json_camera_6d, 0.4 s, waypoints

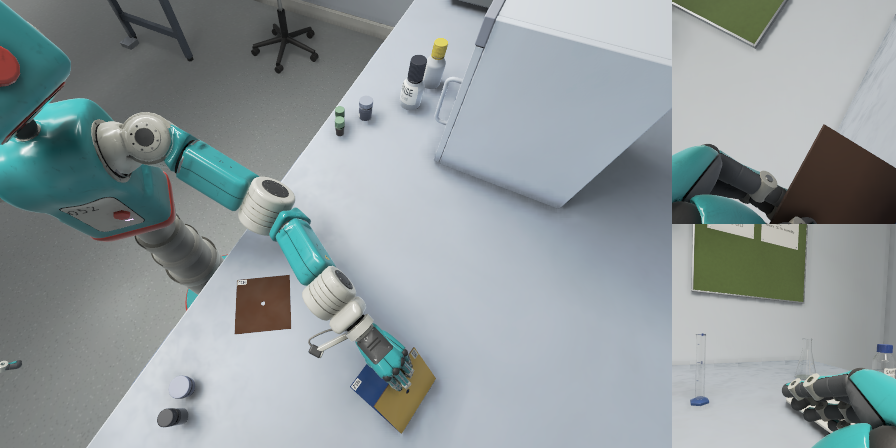R -445 221 439, 90 24 37, 16 61 -78, 63, tips 10 -8 81, 14 69 82, 3 70 83, -8 70 80, -19 69 68. L 90 229 483, 51 72 48, -44 -26 86, 0, tips 10 -27 82, 14 -34 83, 3 -33 82, -8 -30 81, -17 -30 72. Camera 606, -2 -47 -88
{"right": {"position": [-0.445, 0.221, 0.439], "rotation": [0.413, -0.756, -0.507, 0.157, 0.608, -0.778], "gripper": 0.063, "thumb": [0.010, -0.008, 0.081], "index": [0.014, 0.069, 0.082], "middle": [0.003, 0.070, 0.083], "ring": [-0.008, 0.070, 0.080], "little": [-0.019, 0.069, 0.068]}, "left": {"position": [0.090, 0.229, 0.483], "rotation": [-0.741, 0.646, -0.184, -0.441, -0.261, 0.859], "gripper": 0.000, "thumb": [0.010, -0.027, 0.082], "index": [0.014, -0.034, 0.083], "middle": [0.003, -0.033, 0.082], "ring": [-0.008, -0.030, 0.081], "little": [-0.017, -0.030, 0.072]}}

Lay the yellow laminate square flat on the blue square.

{"right": {"position": [-0.445, 0.221, 0.439], "rotation": [0.413, -0.757, -0.507, 0.156, 0.607, -0.779], "gripper": 0.063, "thumb": [0.010, -0.008, 0.081], "index": [0.014, 0.069, 0.082], "middle": [0.003, 0.070, 0.083], "ring": [-0.008, 0.070, 0.080], "little": [-0.019, 0.069, 0.068]}, "left": {"position": [0.089, 0.229, 0.482], "rotation": [-0.740, 0.646, -0.185, -0.441, -0.260, 0.859], "gripper": 0.000, "thumb": [0.011, -0.041, 0.076], "index": [0.013, -0.024, 0.079], "middle": [0.003, -0.032, 0.081], "ring": [-0.008, -0.028, 0.080], "little": [-0.017, -0.030, 0.073]}}
